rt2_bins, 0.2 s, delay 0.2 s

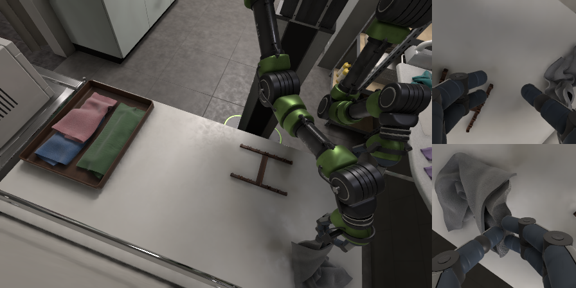R 681 222 1016, 6 6 -100, -68 -73 -8, 0, tips 0 -10 146, 12 6 147, -12 7 147. L 484 265 1070, 19 -2 -98, 91 37 17, 37, tips 0 28 145, 12 -26 146, -12 -26 146. Base. Camera 861 -110 1628, -48 -8 -87, -32 94 9

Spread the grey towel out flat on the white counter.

0 128 128 142 128 128 128 255 128 128 128 128 128 128 128 128 128 128 128 142 128 128 128 181 128 128 128 128 128 128 128 128 128 128 128 128
